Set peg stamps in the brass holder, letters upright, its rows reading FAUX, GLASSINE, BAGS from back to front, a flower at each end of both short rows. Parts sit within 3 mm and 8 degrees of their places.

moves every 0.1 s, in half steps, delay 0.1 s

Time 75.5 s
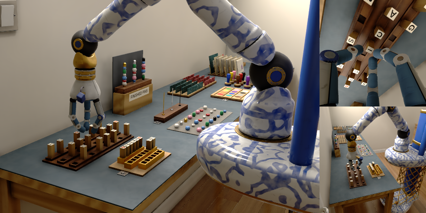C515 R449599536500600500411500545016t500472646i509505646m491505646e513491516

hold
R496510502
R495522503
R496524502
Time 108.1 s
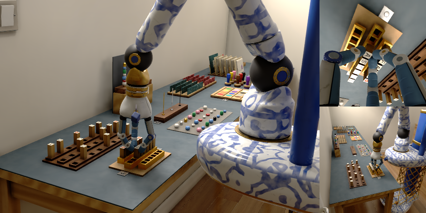C515 R486604514497600502410496544010t500476647i507504646m493504646e534474504

Rt500499500
Rt500499500
hold
Rt500499500
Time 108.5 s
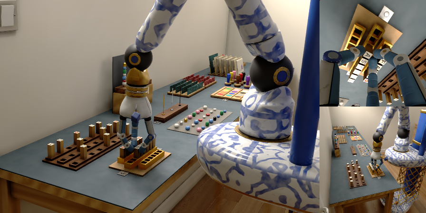C515 R486604514497600502410496544014t500475647i508505646m491505647e534474504

Rt500498500
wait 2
Rt500498500
hold
Rt500499500
R500496500
R499480503
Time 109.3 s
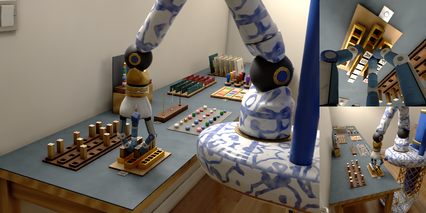C515 R486603514497600502410496544016t500471647i508505646m491505647e534474504

R493464508
R470466533
R445478561
R434490573499500498500
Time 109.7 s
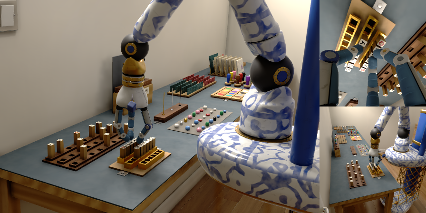C515 R480597521497600502410496544016t500471647i508505646m491505647e534474507

R431496577e446530522
R431500577499502498500e445536525
R431500577e446540531
R432500579500500500500
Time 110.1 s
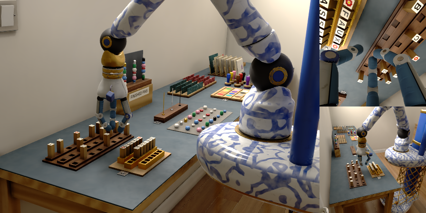C515 R465597538499600501411499545016t500471647i508505646m491505647e523482513

R433500576
R436504570498500501500
R445508561
R461512544
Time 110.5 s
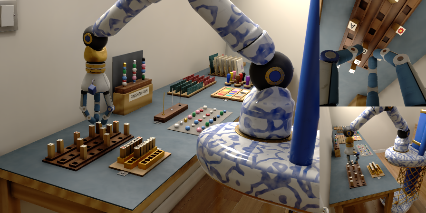C515 R451597554500600500411500545016t500471647i508505646m491505647e512492522

R478512527
R488506512
R496500504500500500500
R500500500
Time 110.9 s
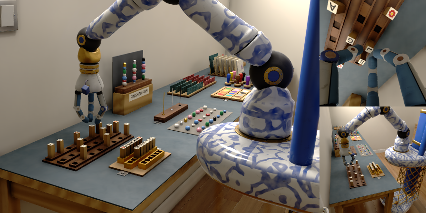C515 R448599558500600500411500545016t500471647i508505646m491505647e510495525

hold
R500502500
R498510501
R496520502
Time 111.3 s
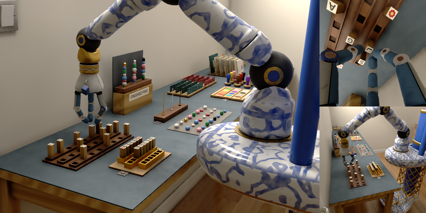C515 R448600558500600500411500545016t500471647i508505646m491505647e509496525

R496522502
R498518501
R500510500
hold
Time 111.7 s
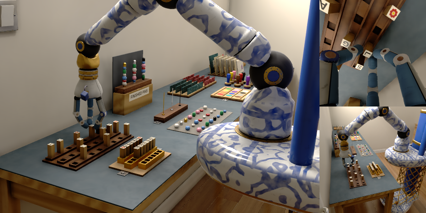C515 R447604558500600500411500545016t500471647i508505646m491505647e508498525

hold
Rt500501500i498499499m502499499
R500500500
Rt500501500i498499499m502499499
Rt500501500i498499499m502499499
Rt500501500i498499499m502499499
Rt500501500i498499499m502499499
Rt500502500i498499499m502499499
hold
Rt500502500
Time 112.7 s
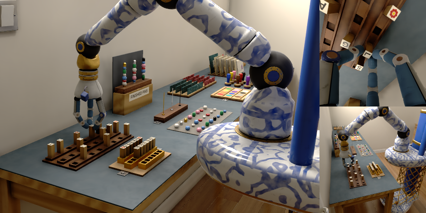C515 R447604558500600500411500545011t500474647i507504646m493504646e508498525

Rt500502500
Rt500502500
Rt500503499
R500496500
R500478500t500503499i498499499
R502456499m502499499
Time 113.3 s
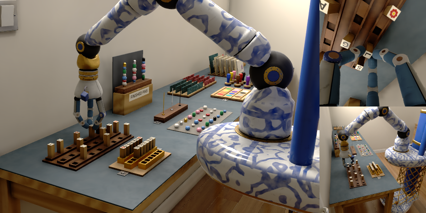C515 R447603558500600500411500545010t500476647i507504646m493504646e508497525

R507432492
R516420479t500503499
R536442451
R552474429500500500500
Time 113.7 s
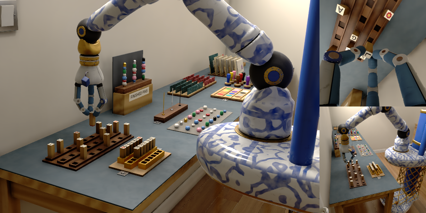C515 R450589554499600500411499545010t500476647i507504646m493504646e516488521

R559492417
R561498416502500499500
R561500416e550464457
R563500415500498500500e552466461
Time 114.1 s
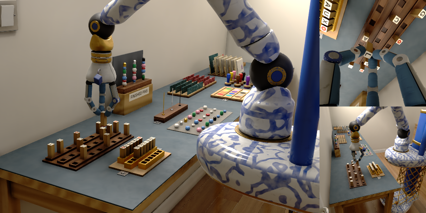C515 R463587536499600501411498545010t500476647i507504646m493504646e528478511

R563500415
R561500416
R561502416
R559508421
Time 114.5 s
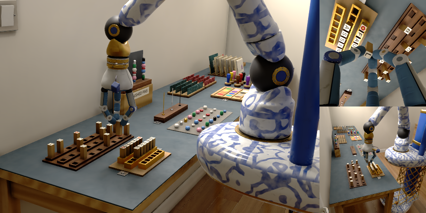C515 R476587517498600501410498544010t500476647i507504646m493504646e540471505

R542530454
R522552487
R507550505
R503534510
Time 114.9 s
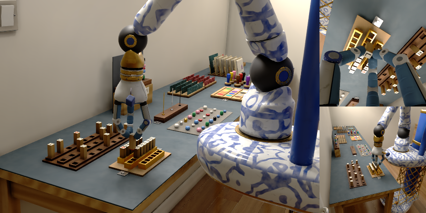C515 R484595509498600501410498544010t500476647i507504646m493504646e538472503

R501518506
hold
hold
hold
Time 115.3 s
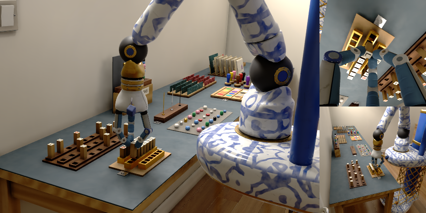C515 R484599510498600501410498544010t500476647i507504646m493504646e536473503

R501502502500502500500
R499506503
R499506503500502500500
R501504502
R503504501
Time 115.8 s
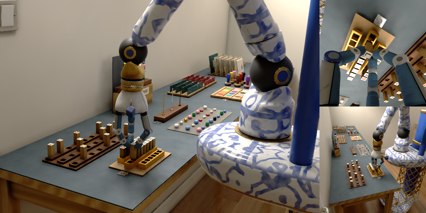C515 R484600511499600501411498545010t500476647i507504646m493504646e535474503

R500504500
R500506500
R500506500
R500508500
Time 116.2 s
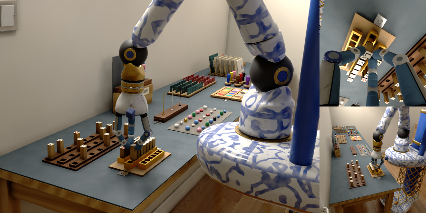C515 R484601511498600501411498545010t500476647i507504646m493504646e535474503

R500512500501500502500
R502512499
R502510499501500502500
hold
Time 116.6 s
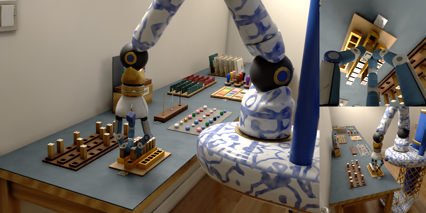C515 R484603510498600501411497545010t500476647i507504646m493504646e533475503

R500502500
R500500500
hold
Rt500499500i502501501m498501501
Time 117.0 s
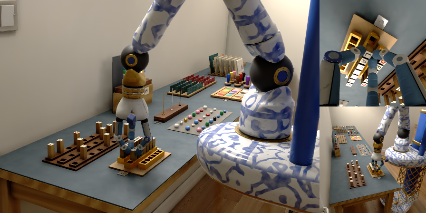C515 R484604510497600501411497545010t500476647i507504646m493504646e533475503

hold
Rt500499500
Rt500499500
hold
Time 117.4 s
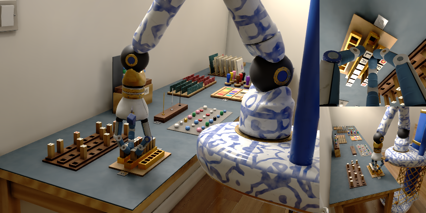C515 R484604510497600501411497545013t500475647i508505646m491505647e533475503

Rt500499500
Rt500499500
Rt500498500
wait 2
Rt500499500
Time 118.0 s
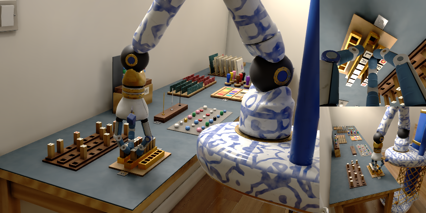C515 R484604510497600501411497545015t500472647i508505646m491505647e533475503

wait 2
R500480500
R492462502
R462464510
R427476519
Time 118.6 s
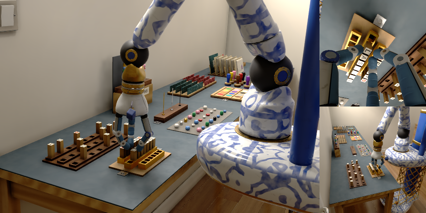C515 R483599511497600501411497545016t500472647i508505646m491505647e535474503

R408490521
R404498523
R402500524497500499500
R402500522
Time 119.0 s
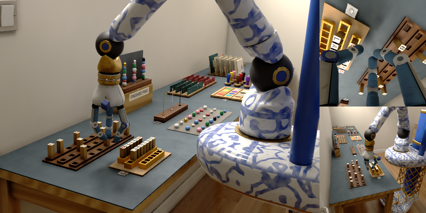C515 R462597516498600501411498545016t500472647i508505646m491505647e522482505

R404500523500498500500
R406500522500498500500e442560504
R412504521
R426508517
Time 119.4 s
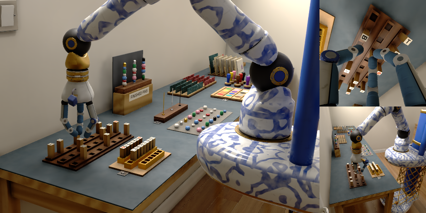C515 R441597521500600500411500545016t500472647i508505646m491505647e509495507

R446510513498500501500
R466512508
R484508504
R496502500501500502500
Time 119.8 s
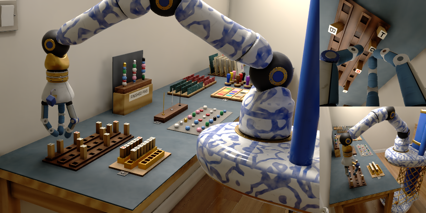C515 R431599524501600500411501545016t500472647i508505646m491505647e503503509

hold
hold
R496510502
R495520503
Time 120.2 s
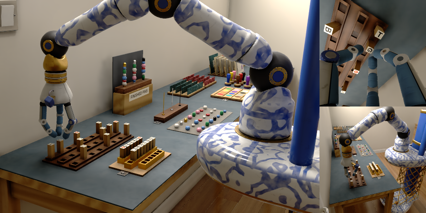C515 R430599524500600500411500545016t500472647i508505646m491505647e503504509

R495524503
R498518501
R500508500
hold
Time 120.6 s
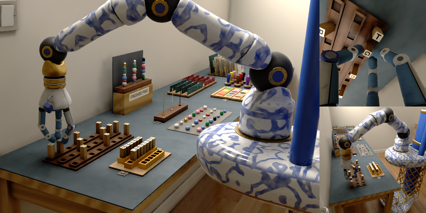C515 R430604524500600500411500545016t500472647i508505646m491505647e502506509

hold
Rt500501500i498499499m502499499
R500500500
Rt500501500i498499499m502499499
Rt500501500i498499499m502499499
Rt500501500i498499499m502499499
Rt500501500i498499499m502499499
Rt500502500i498499499m502499499
